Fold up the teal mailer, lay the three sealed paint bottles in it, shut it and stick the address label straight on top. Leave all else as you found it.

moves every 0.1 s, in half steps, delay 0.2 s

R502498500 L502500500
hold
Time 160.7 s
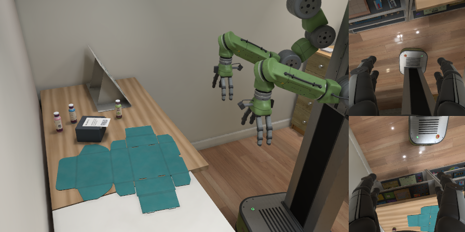C530 R565648576500600500520500402126t518426647i518574647m482574647r482426647e639607574 L584648485500600500480500598126t518574647i518426647m482426647r482574647e659600478

hold
L502498500
hold
hold
hold
hold
R502500500
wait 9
R494498490496504502500 L500496498500494502500t500499500i500501500m500501500r500499500
R457496438470518511500t500506500i500494500m500494500r500506500 L496478494502468504500t500494500i500506500m500506500r500494500
R417490382443534518500t500512500i500489500m500489500r500511500 L490460490504442508500t500488500i500512500m500512500r500488500
R396474364429544517500t500511500i500489500m500489500r500511500 L486452489506430510500t500489500i500512500m500512500r500488500
R390454365423548515500t500509499i500490499m500490499r500511499 L484450489508426508500t500491500i500511500m500511500r500489500
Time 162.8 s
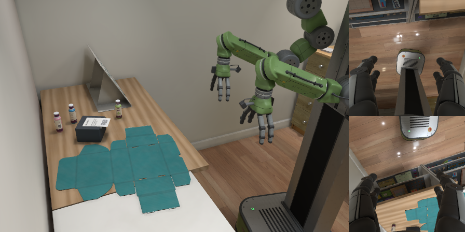C530 R558647567494599485511486402125t518430647i518570647m482570647r482430647e637607574 L583645484498600501464499593124t518570647i518430647m482430647r482570647e659600478

R389434381421548511500t500506500i500489500m500489500r500511500 L487450487508426508500t500494500i500511500m500511500r500489500
R392418395422548507500t500505500i500489500m500489500r500511500 L489450488510426508500t500495500i500511500m500511500r500489500
R394406413420548501500t500506500i500488500m500488500r500512500 L489450488512426508500t500495500i500511500m500511500r500489500
R397398432418546499500t500507500i500489498m500489498r500511498 L489452488512428506500t500493500i500511498m500511498r500489498e488490499
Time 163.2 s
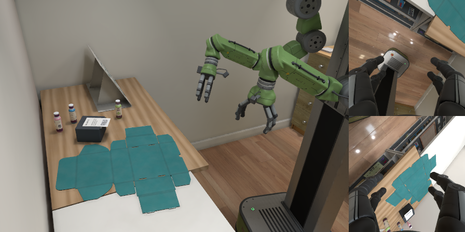C530 R533636537474577441482436425099t518442647i518556647m482556647r482444647e626608574 L579634481489599503421490560097t518558647i518445647m482445647r482555647e658600478

R400392454418546495500t500508500i500489494m500489494r500511494 L489452488514428507500t500492499i500511493m500511493r500489493e488486499
R405390474418546491500t500508500i500488488m500488488r500512488 L489454486516428507500t500491500i500512488m500512488r500488488
R408390494418544489500t500508498i500487486m500487486r500513486 L491462486518428507500t500491498i500512486m500512486r500488486
R413394512418542487500t500509494i500489489m500489489r500511489 L495472486518428507500t500491494i500511490m500511490r500489490e496502498
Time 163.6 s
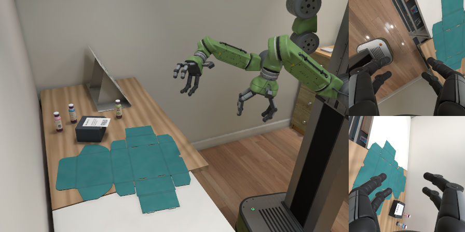C530 R510613523452536420462409482076t518450647i518541643m482541643r482459643e617607574 L576623478482598505402481508074t518550647i518459643m482459643r482541643e656598477

R421402533419542485500t500509491i500489495m500489495r500510495 L499486486520428505500t500491491i500511495m500511495r500489495e510498498
R428412549419542483500t500510488i500492498m500492498r500508498 L503494486522428505500t500491488i500508498m500508498r500492498e516502501
R435422567419542483500t500511490r500505500e494502498 L505498486522430505500t500489489i500505499m500505499r500495499e514510501
R443436582419542485500t500509493r500503500 L505500486524430505500t500491493i500503500m500503500r500497500
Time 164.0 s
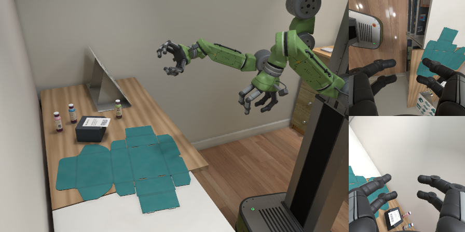C530 R491590528430496429456424548049t518462640i518527631m482527631r482473631e611607574 L574618475474596507414480453049t518538640i518473631m482473631r482527631e656599477

R450450600419546485500t500508497i500499500m500499500 L503498486526430505500t500493497
R457468614421548485500t500497502i500499500m500499500r500501500 L503500484528430503500t500494499
R471486623422548487500t500502498i500494498m500494498r500506497 L505500486530430503500t500505503i500503499m500503499r500497499
R483498625422550487500t500503499i500499500m500499500r500500499 L505500486530432503500t500497500i500500499m500500499r500500499
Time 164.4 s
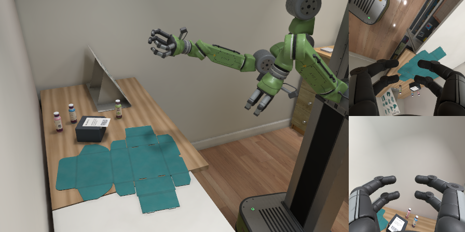C530 R478577547410474464472472592034t518473631i518523630m482523630r482477631e610607573 L575618472466594509451490413034t518527631i518477631m482477631r482523631e658603477

R497514626420550489500t500506497i500496499m500496499r500504499 L505500486530432503500i500499500m500499500r500501500
R509530620420548491500t500504500i500503501m500503501r500497501 L504500488530438503500
R516548603418542491500r500498501 L504500492518462501500
R521566583416538490500 L502500496506486498500
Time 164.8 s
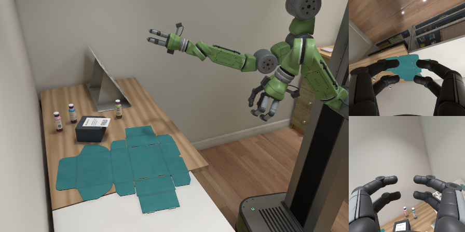C530 R474579575404476513505530595028t518476630i518520630m482520630r482480629e610606572 L575618469458590511501512401031t518524631i518477630m482477630r482523630e658610477

R525582563414534490500
R532592545414532488500
R543600528414532486500
R552602512415532484500
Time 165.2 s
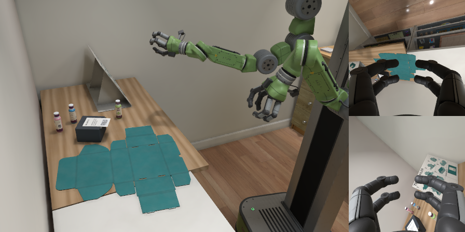C530 R478595593411502545529578555030t518477631i518523630m482523630r482478630e610606572 L575618468458590511512517402030t518523631i518477631m482477631r482523631e658612477

R560598493415530484500
R571592475415530482500
R580580453417528480500
R589568436417526480500
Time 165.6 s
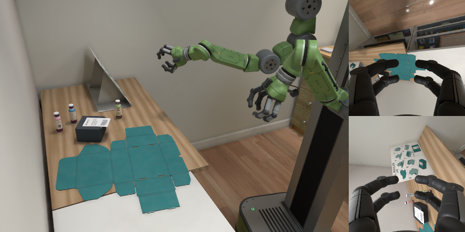C530 R490618594424543549544589490030t518477631i518523630m482523630r482477630e613606571 L575618468458590511512517402030t518523631i518477631m482477631r482523631e658612477

R604552418417526477500
R616532407417526475500
R632502403419528475500
R644474406425528473500
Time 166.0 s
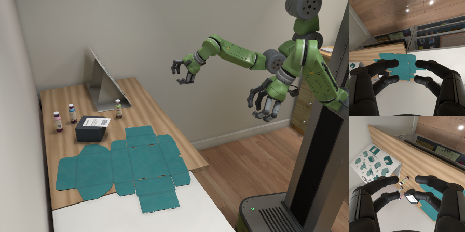C530 R511633578441577524547557433030t518477631i518523630m482523630r482477630e620606572 L575618468458590511512517402030t518523631i518477631m482477631r482523631e658612477

R644454418435526475500
R631444433447522478500
R606444448459516480500
R582452461469512485500
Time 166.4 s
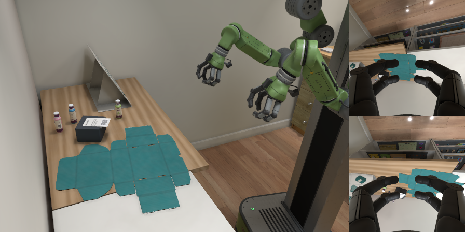C530 R542627558457590490536507407030t518477631i518523630m482523630r482477630e636604574 L575618468458590511512517402030t518523631i518477631m482477631r482523631e658612477

R553468474478508489500
R531482487488504494500
R512492497
hold
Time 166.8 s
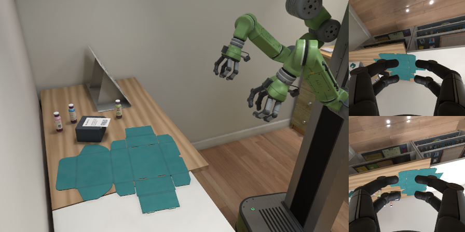C530 R558619549464590474528484405030t518477631i518523630m482523630r482477630e645602575 L575618468458590511512517402030t518523631i518477631m482477631r482523631e658612477

hold
hold
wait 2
R504498502 L504498502
hold
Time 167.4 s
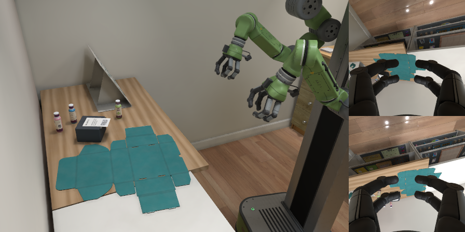C530 R559618549465590474528483405030t518477631i518523630m482523630r482477630e646601575 L575618468458590511512517402030t518523631i518477631m482477631r482523631e658612477

hold
hold
B502500500
B509499501
B520499502
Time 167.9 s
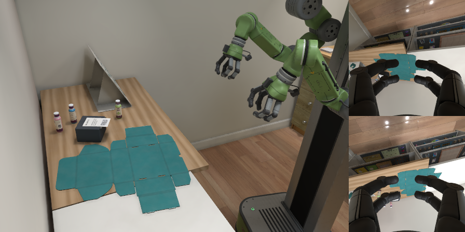C530 R559618550465590474528483405030t518477631i518523630m482523630r482477630e646601575 L575618469458590511512517402030t518523631i518477631m482477631r482523631e658612477

L494502498500500500500 B531498503
L488504497 B539498504
B546498505
B551498506
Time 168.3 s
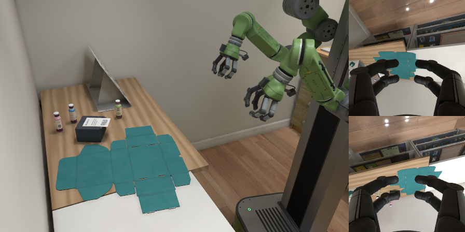C530 R553617548464589473528483406030t518477631i518523630m482523630r482477630e638601574 L570617467457590510512517402030t518523631i518477631m482477631r482523631e651612476

B555497506
B555497506
B555497505
B552497505
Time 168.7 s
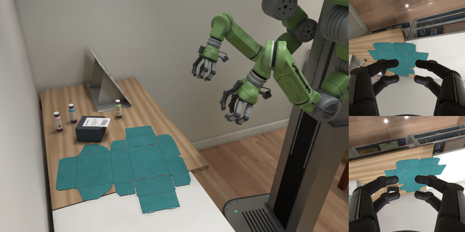C530 R529618542465590473530483406030t518477631i518523630m482523630r482477630e616601570 L547618462457590510514517403030t518523631i518477631m482477631r482523631e630612472

B548497505
B542498505
B534498504
B525499502
